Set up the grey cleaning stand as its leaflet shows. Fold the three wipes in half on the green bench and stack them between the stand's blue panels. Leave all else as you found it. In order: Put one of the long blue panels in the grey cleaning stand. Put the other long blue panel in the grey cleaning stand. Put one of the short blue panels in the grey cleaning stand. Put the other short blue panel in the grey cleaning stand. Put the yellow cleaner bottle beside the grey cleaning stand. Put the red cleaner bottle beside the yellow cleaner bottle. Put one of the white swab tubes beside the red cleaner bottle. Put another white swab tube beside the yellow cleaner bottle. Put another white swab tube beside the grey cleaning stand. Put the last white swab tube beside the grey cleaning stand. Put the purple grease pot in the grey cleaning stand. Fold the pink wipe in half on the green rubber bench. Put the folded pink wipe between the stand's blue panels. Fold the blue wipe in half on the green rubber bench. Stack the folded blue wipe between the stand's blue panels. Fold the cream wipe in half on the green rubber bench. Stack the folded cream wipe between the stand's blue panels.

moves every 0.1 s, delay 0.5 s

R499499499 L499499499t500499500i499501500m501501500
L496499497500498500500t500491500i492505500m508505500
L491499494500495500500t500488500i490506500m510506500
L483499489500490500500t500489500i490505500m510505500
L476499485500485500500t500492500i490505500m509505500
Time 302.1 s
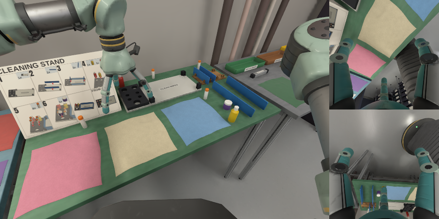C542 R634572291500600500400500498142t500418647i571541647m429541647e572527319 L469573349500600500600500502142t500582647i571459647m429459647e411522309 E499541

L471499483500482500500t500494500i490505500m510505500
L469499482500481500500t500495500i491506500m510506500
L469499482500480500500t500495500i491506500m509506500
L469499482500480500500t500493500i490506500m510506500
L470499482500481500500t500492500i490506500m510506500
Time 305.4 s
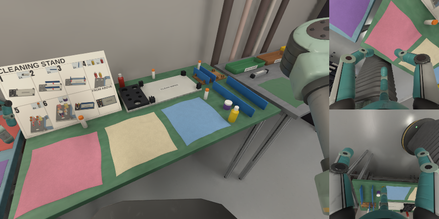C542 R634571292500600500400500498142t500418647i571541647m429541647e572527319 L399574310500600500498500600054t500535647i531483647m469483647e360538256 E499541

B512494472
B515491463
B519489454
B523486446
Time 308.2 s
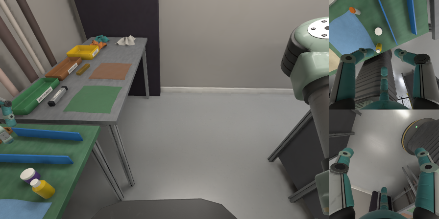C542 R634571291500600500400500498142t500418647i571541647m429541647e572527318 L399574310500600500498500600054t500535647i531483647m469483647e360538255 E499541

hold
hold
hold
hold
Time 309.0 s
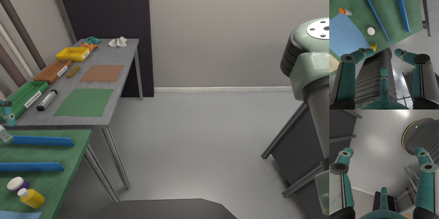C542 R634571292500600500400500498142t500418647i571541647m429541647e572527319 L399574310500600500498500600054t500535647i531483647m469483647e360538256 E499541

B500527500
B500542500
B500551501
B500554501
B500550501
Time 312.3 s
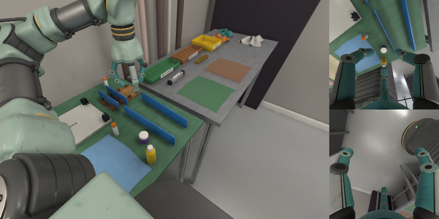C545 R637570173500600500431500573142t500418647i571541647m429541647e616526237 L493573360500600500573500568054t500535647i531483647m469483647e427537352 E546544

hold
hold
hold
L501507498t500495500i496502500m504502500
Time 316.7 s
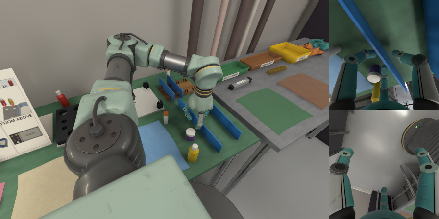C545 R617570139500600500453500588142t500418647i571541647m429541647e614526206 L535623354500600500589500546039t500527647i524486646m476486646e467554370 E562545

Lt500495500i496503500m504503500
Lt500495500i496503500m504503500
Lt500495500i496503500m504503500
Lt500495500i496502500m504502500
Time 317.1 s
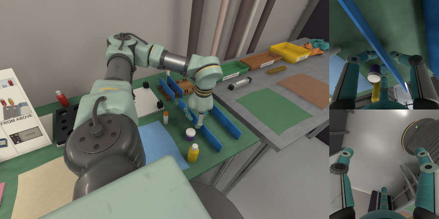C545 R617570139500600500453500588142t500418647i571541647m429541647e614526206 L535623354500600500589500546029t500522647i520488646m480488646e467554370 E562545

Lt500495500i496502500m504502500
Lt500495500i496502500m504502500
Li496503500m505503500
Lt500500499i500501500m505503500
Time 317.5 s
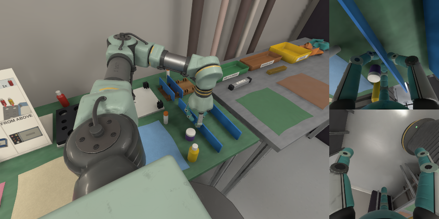C545 R617570139500600500453500588142t500418647i571541647m429541647e614526206 L535623354500600500589500546017t500515647i515491647m485492647e467554370 E562545

Lm505504499
Lt500500499m506504499
Lt500498499i498501499m503502498
Lt500486493i484509490m515509489
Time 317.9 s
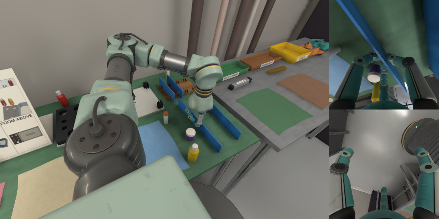C545 R617570139500600500453500588142t500418647i571541647m429541647e614526206 L535623354500600500589500546009t500511648i511493647m489493647e467554370 E562545

Lt500476485i472516478m526516477
Lt500470479i468519471m531521469
Lm529520471
Lt500472481m530520470
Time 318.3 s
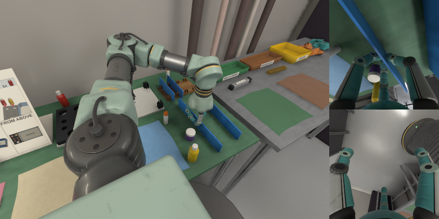C545 R617570139500600500453500588142t500418647i571541647m429541647e614526206 L535623354500600500589500546007t500513647i512494647m493495647e467554370 E562545

hold
hold
L500487499
Re500501501 L500475499e501489500
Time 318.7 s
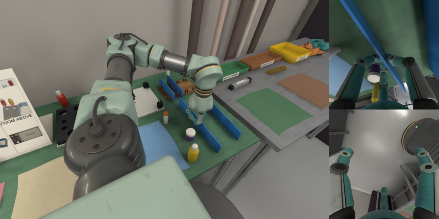C545 R617570139500600500453500588142t500418647i571541647m429541647e614526206 L535623354500600500589500546000t500510646i506495644m496495645e467554370 E562545

L500459499
L499452499
L499452499
L499460499500502500500
L497470501500507500500
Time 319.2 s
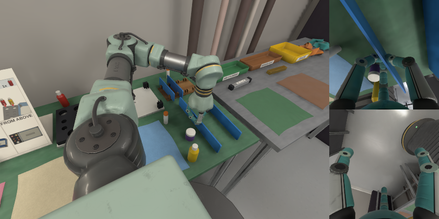C545 R617570138500600500453500589142t500418647i571541647m429541647e614526206 L535618354500600500589500546000t500510646i506495644m496495645e467553370 E562545

L493479504500514500500
L487484508500518500500
L482488511500520500500
L479490514501520500500
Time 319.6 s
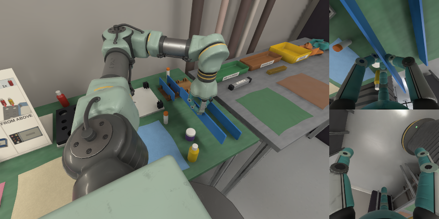C545 R617570139500600500453500589142t500418647i571541647m429541647e614526206 L535604355500600500589500545000t500510646i506495644m496495645e466548369 E562545

L477493515501520501500
L478495514501520501500
L479497513500520500500
L480498512500520500500
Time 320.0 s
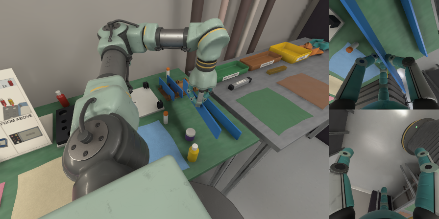C545 R617570139500600500453500588142t500418647i571541647m429541647e614526206 L531597358500600500597500524000t500510646i506495644m496495645e462546369 E562545

L480499512500521500500
L480499511500521500500
L480499512500520500500
L480498512500520500500
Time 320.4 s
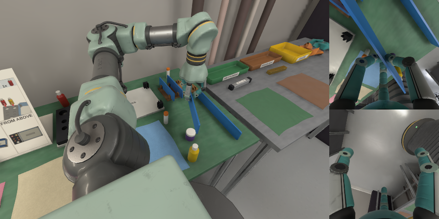C545 R617570139500600500453500589142t500418647i571541647m429541647e614526206 L524596363500600500600500503000t500510646i506495644m496495645e455548367 E562545

L480498512501520500500
L479499512501521500500
L479499512501521500500
L478499512500520501500
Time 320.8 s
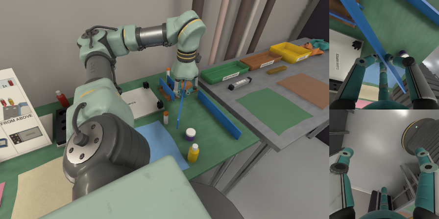C545 R617570139500600500453500588142t500418647i571541647m429541647e614526206 L517596367500600500597500477000t500510646i506495644m496495645e448550365 E562545

L478500512500520501500
L478500512500520501500
L478500512500521500500
L478500512500520500500
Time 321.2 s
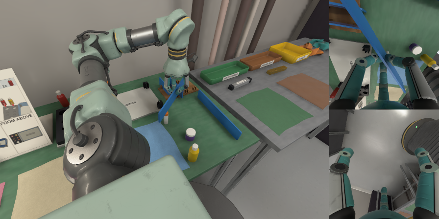C545 R617570139500600500453500588142t500418647i571541647m429541647e614526206 L510596372500600500589500454000t500510646i506495644m496495645e442553362 E562545

L477501512500520500500e488508492
L477501512500520500500e489508493
L478501512500520500500
L481501510501517500500
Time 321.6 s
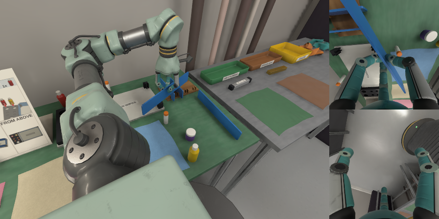C545 R617570139500600500453500588142t500418647i571541647m429541647e614526206 L502597377500600500574500433000t500510646i506495644m496495645e436556360 E562545

L485501508501513500500
L491500504501508500500
hold
hold
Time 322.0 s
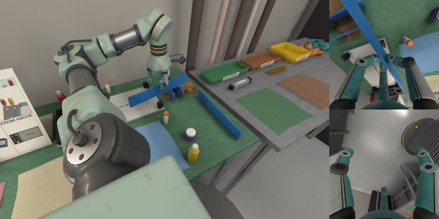C545 R617570139500600500453500588142t500418647i571541647m429541647e614526206 L493598382500600500553500415000t500510646i506495644m496495645e431559357 E562545

hold
hold
hold
hold
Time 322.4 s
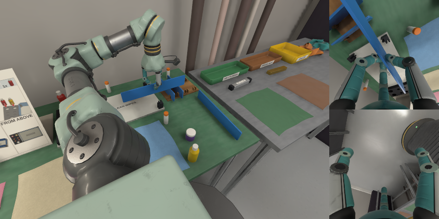C545 R617570139500600500453500588142t500418647i571541647m429541647e614526206 L491599384500600500545500411000t500510646i506495644m496495645e429559355 E562545

L500498498
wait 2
L493500493
L485502488
L474506481500499500500
L467508477
L462510473499498500500e466504471
L461510472
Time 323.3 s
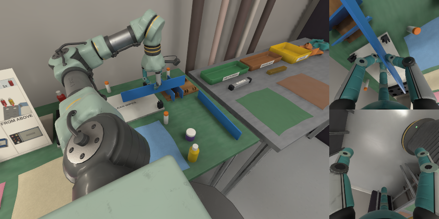C545 R617570139500600500453500588142t500418647i571541647m429541647e614526206 L490599384500600500545500411000t500510646i506495644m496495645e429560355 E562545

L461510472500498500500
L463509474
L468508477500499500500e475509468
L476506482
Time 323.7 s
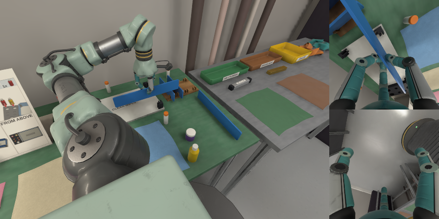C545 R617570139500600500453500588142t500418647i571541647m429541647e614526206 L478603375500600500546500411000t500510646i506495644m496495645e419563347 E562545

L486503489
hold
hold
hold
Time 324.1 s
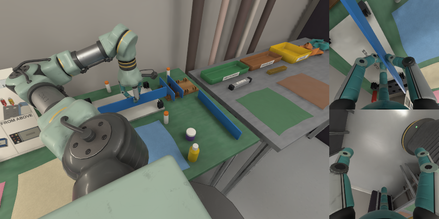C545 R617570139500600500453500589142t500418647i571541647m429541647e614526206 L467606368500600500548500412000t500510646i506495644m496495645e407564334 E562545

hold
hold
L498500498499499501500
L496501498499499502500
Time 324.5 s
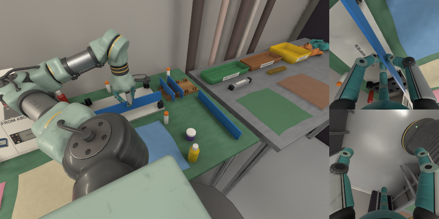C545 R617570139500600500453500589142t500418647i571541647m429541647e614526206 L463607365500600500548500412000t500510646i506495644m496495645e405566330 E562545

L496503498498498504500
L496503498498498504500
L498504498498499503500
L499504499
L499505499
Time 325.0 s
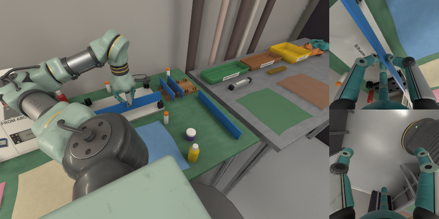C545 R617570139500600500453500588142t500418647i571541647m429541647e614526206 L463608365499600499548500412000t500510646i506495644m496495645e405565331 E562545

L499505499
L499503499
L500501499
L500500499
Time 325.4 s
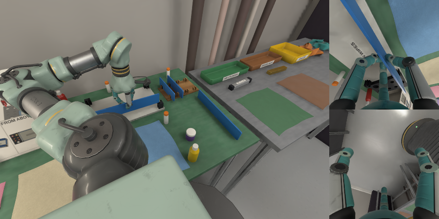C545 R617570139500600500453500588142t500418647i571541647m429541647e614526206 L462610365495600497550500413000t500510646i506495644m496495645e405564332 E562545

hold
hold
hold
hold
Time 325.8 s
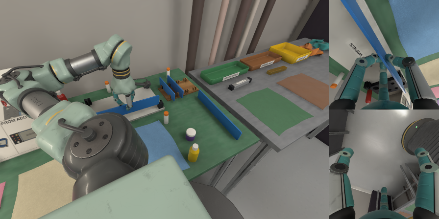C545 R617570139500600500453500588142t500418647i571541647m429541647e614526206 L462612365495600497550499413000t500510646i506495644m496495645e405565331 E562545

L500499499
L501499499
L502500499
L502500499
L501501499500500499500
L500501499501500498500
L499502499
L499502499502500498500
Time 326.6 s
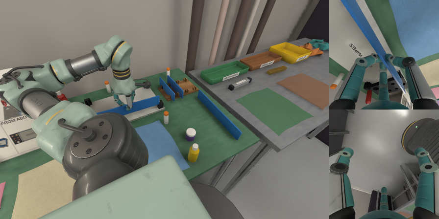C545 R617570139500600500453500588142t500418647i571541647m429541647e614526206 L462612365495600497550499413000t500510646i506495644m496495645e405565332 E562545

L499503499501500498500
L498503498501500498500e498509495
L498504498501500498500
L498504498
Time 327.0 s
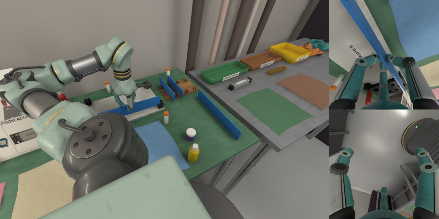C545 R617570139500600500453500588142t500418647i571541647m429541647e614526206 L463613365496600497550499413000t500510646i506495644m496495645e405566331 E562545

L499505498
L499505498
hold
L499501499
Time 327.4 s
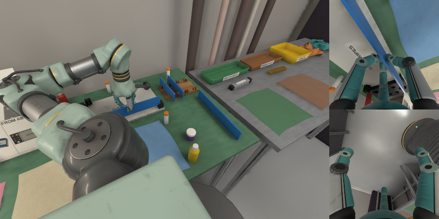C545 R617570139500600500453500588142t500418647i571541647m429541647e614526206 L462615365499600498550499413000t500510646i506495644m496495645e404569329 E562545

hold
hold
hold
hold
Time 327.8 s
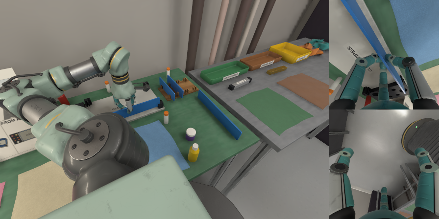C545 R617570139500600500453500588142t500418647i571541647m429541647e614526206 L462617365500600499550499413000t500510646i506495644m496495645e404570328 E562545

L500500498
L500501499
L500503499
L499503499
L499503499
L499503499
